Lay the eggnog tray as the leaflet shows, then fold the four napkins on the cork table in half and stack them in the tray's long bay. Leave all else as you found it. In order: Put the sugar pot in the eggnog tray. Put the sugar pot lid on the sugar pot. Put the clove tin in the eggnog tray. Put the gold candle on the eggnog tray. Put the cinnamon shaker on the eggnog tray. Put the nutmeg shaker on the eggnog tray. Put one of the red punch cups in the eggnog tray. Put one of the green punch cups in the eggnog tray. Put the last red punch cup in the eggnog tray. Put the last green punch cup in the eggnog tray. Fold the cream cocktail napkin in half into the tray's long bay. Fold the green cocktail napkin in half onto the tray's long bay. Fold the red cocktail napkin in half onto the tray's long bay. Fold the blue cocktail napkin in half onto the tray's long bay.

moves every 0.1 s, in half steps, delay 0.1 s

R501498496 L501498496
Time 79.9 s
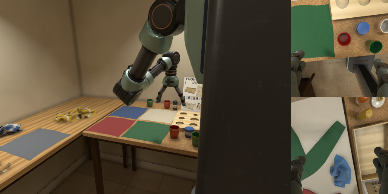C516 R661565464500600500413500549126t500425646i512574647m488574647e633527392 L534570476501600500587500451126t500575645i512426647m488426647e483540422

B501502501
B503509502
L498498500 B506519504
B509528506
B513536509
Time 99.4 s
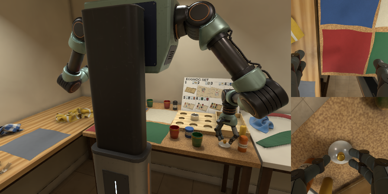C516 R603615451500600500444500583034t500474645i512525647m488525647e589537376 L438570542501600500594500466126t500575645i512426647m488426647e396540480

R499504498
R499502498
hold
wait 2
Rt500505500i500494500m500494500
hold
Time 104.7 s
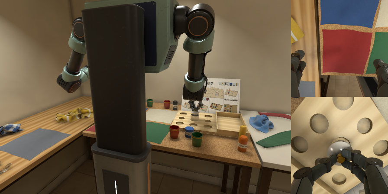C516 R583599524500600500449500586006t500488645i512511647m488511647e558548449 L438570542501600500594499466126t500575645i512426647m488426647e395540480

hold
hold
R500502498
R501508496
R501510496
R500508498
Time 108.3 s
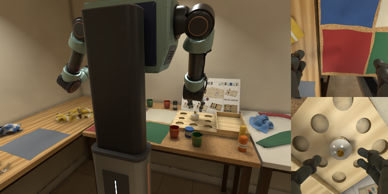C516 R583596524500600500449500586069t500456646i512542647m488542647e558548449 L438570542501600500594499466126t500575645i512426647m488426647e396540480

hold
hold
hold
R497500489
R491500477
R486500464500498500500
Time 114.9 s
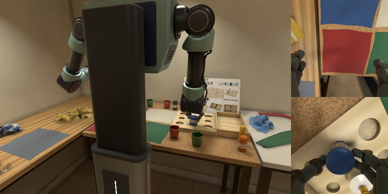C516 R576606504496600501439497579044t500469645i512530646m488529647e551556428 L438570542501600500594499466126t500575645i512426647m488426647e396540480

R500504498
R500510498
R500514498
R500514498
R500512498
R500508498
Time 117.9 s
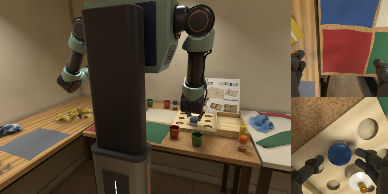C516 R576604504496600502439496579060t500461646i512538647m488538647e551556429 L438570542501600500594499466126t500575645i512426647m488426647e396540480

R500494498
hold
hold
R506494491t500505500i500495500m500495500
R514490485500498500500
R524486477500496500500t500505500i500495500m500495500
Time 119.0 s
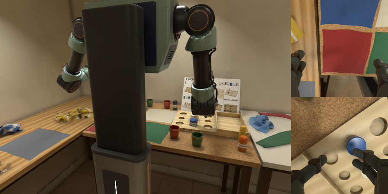C516 R586596495497600501436497577047t500468645i512532646m488532646e563556421 L438570542501600500594499466126t500575645i512426647m488426647e396540480

R560472443499488498500t500499500i500499500m500499500
R562476441500490498500t500499500m500500499
R562482441500490498500
R563488439498488500500
R563494439498490500500
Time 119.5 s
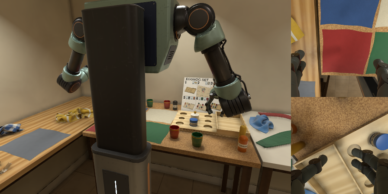C516 R602589480499600501428499569046t500468646i512531646m488531646e587548403 L438570542501600500594499466126t500575645i512426647m488426647e396540480

R565496440500492498500m500500501
R563498439500494498500
R560500441500494500500
R557500444
R551504451
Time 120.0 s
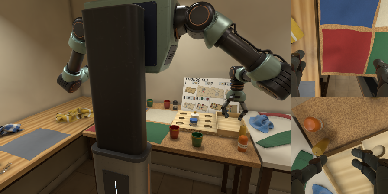C516 R619589464500600500423500564046t500468646i512531646m488531647e610522385 L438570542501600500594500466126t500575645i512426647m488426647e396540480

R537522466
R519538480
R507544489
R501540494
R499532498
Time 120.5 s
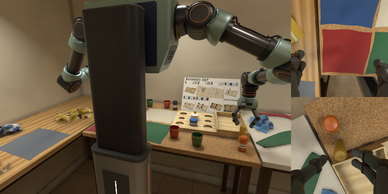C516 R628597456499600500423500563046t500468646i512531646m488531647e614514381 L438570542501600500594500466126t500575645i512426647m488426647e396540480

R498526500
R498520500
R498514500
hold
hold
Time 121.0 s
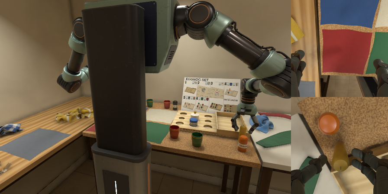C516 R628604456500600500423500563046t500468646i512531646m488531647e608523382 L438570542501600500594500466126t500575645i512426647m488426647e396540480

hold
R499498498
hold
R499498498
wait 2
Rt500505500i500495500m500494500
hold
Rt500506500m500494500
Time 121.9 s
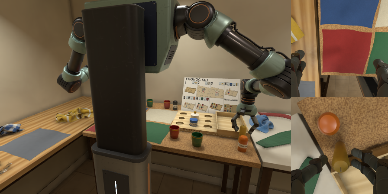C516 R628604456500600500423500563042t500470646i512529646m488529647e608523382 L438570542501600500594500466126t500575645i512426647m488426647e396540480

Rt500506500i500495500m500494500
Rt500506500i500496500m500494500
Rt500506500i500496501m500494500
Rt500506500i500496501m500494500
Rt500506500i500495500m500494500
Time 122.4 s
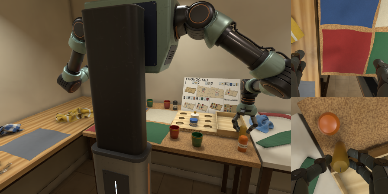C516 R628604456500600500423500563026t500478646i512523647m488521647e608523382 L438570542501600500594500466126t500575645i512426647m488426647e396540480

Rt500501500i500494500m500499500
Rt500500499i500497499
Rt500505498i500497499m500495498
Rt500510497i500496498m500492497
Rt500509498m500494498
hold
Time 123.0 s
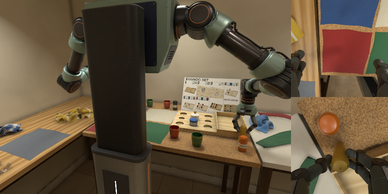C516 R628604456500600500423500563023t500480646i512520647m488519647e608523382 L438570542501600500594500466126t500575645i512426647m488426647e396540480

Rt500507498
Rm500494498
hold
R499492498
R499484498
R499470498
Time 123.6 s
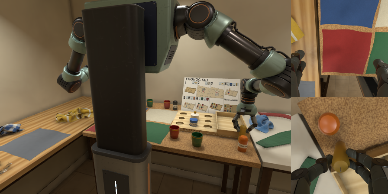C516 R628603456500600500423500563022t500480646i512520647m488519647e608523382 L438570542501600500594500466126t500575645i512426647m488426647e396540480

R499460498
R500446500
R500434502t500508497i500494498m500493498
R496442517t500509497m500492498
R492460541
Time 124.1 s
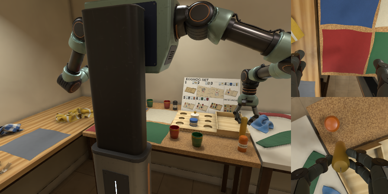C516 R628590457500600500423500563022t500480646i512520647m488519647e618507382 L438570542500600500594500466126t500575645i512426647m488426647e396540480

R489482561
R486492571
R485496575
R486498573
R486498573
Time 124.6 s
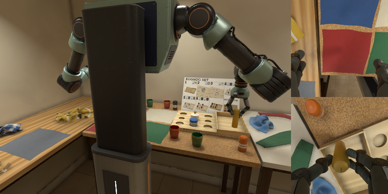C516 R625587475499600500423499563022t500481646i512520647m488519647e607530395 L438570542500600500594500466126t500575645i512426647m488426647e396540480

R486498573
R486498573500500498500
R486498573
R486498571
R486498573
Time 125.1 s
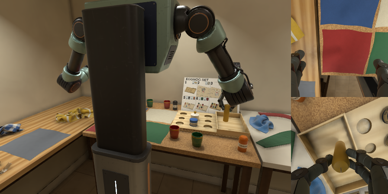C516 R621587495500600500423500563022t500481646i512520647m488519647e594543420 L438570542501600500594500466126t500575645i512426647m488426647e396540480

R487496575
R488496573
R486498573
R484500570
R478500571
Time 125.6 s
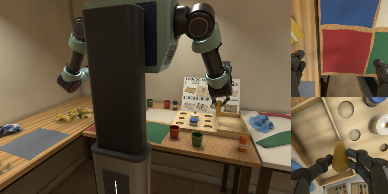C516 R618587515500600499423500563022t500481646i512520647m488519647e586542442 L438570542501600500594500466126t500575645i512426647m488426647e396540480

R471500567
R462502563
R454504559
R450504551
R446506542
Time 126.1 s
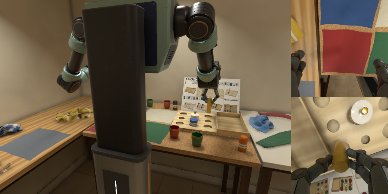C516 R608588533500600499423500563022t500481646i512520647m488519647e577536459 L438570542501600500594500466126t500575645i512426647m488426647e395540480

R444506535
R449506531
R454508526
R462510519
R471514516
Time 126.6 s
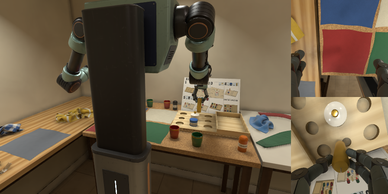C516 R594591543500600500423500563022t500481646i512520647m488519647e569532467 L438570542501600500594500466126t500575645i512426647m488426647e395540480

R484518508
R489520501
R496514499
R500508498
R500502498
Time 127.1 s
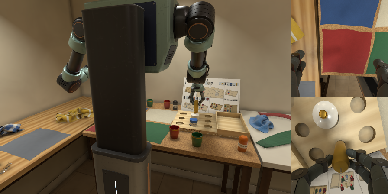C516 R591596545500600500423500563022t500481646i512520647m488519647e566531469 L438570542501600500594499466126t500575645i512426647m488426647e395540480

hold
R501498496
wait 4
R503496497
hold
hold
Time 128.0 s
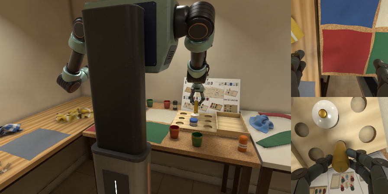C516 R591596545500600500423500563022t500481646i512520647m488519647e566531469 L438570542501600500594499466126t500575645i512426647m488426647e395540480

hold
R498502500
R498506501
R498508500
R499508498
R499510496
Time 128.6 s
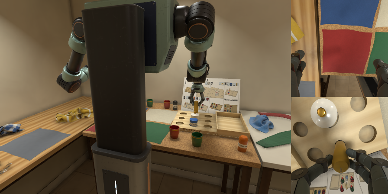C516 R591597546500600500423500563022t500481646i512520647m488519647e566530470 L438570542501600500594499466126t500575645i512426647m488426647e395540480

R501510496
R501508496
R501506496
R501504496
hold
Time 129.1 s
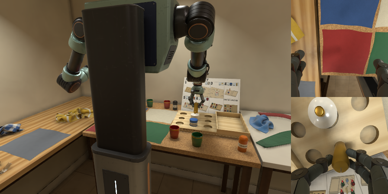C516 R591600545500600500423500563022t500481646i512520647m488519647e567530470 L438570542501600500594499466126t500575645i512426647m488426647e395540480

hold
Rt500507498i500496499m500494498
Rt500502499i500499499m500498499
Rt500499500i500501500m500501500
Rt500498500i500502500m500502500
Rt500497500i500503500m500503500
